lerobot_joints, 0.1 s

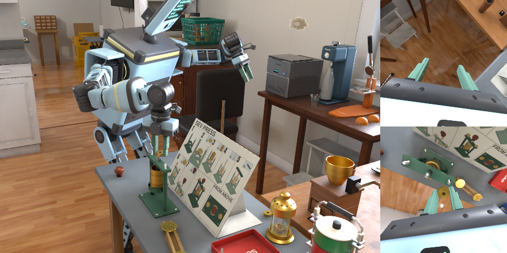R joints 106 59 -70 73 -98 102 -88, 548 -487 242, -1 -1 -100, 98 19 -1, 27. L joints 104 61 -56 124 -107 102 62, 490 309 346, 49 7 -87, 13 -99 -1, 70. Torso joints 435. Base. Camera 1256 -1373 765, -52 78 -35, 83 56 2
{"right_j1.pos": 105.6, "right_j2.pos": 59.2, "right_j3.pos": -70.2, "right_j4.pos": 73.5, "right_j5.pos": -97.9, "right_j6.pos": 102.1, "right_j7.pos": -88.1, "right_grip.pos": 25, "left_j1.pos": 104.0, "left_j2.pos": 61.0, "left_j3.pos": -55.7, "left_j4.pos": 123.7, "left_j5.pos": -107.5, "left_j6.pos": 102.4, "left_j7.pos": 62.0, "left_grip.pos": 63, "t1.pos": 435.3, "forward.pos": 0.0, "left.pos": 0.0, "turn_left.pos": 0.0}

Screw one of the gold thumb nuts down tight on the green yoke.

{"right_j1.pos": 105.2, "right_j2.pos": 57.5, "right_j3.pos": -70.6, "right_j4.pos": 69.5, "right_j5.pos": -99.3, "right_j6.pos": 100.2, "right_j7.pos": -91.3, "right_grip.pos": 0, "left_j1.pos": 104.0, "left_j2.pos": 61.0, "left_j3.pos": -55.7, "left_j4.pos": 123.8, "left_j5.pos": -107.5, "left_j6.pos": 102.4, "left_j7.pos": 62.0, "left_grip.pos": 63, "t1.pos": 435.4, "forward.pos": 0.0, "left.pos": 0.1, "turn_left.pos": 0.0}
